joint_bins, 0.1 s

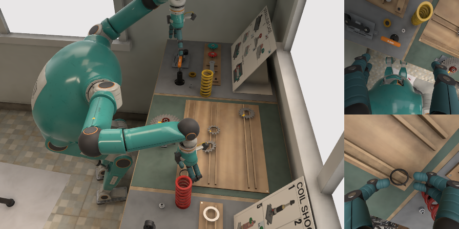R joints 122 132 -86 104 -76 92 -107, 353 -575 22, 0 -2 -100, 29 -96 2, 44, tips 0 -31 130, 12 30 131, -12 30 131. L joints 157 33 -66 71 -62 115 -8, 438 -53 251, 0 0 -100, 0 -100 0, 126, tips 0 75 145, 12 -74 147, -12 -74 147. Torso joints 260. Base. Camera 162 -1197 958, 16 70 -70, 98 -22 0

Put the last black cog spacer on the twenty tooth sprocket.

128 130 127 132 127 124 129 89 128 128 128 128 128 128 128 128 128 128 128 128 128 128 128 128 255 128 128 128 128 128 128 128 128 128 128 128 128 128
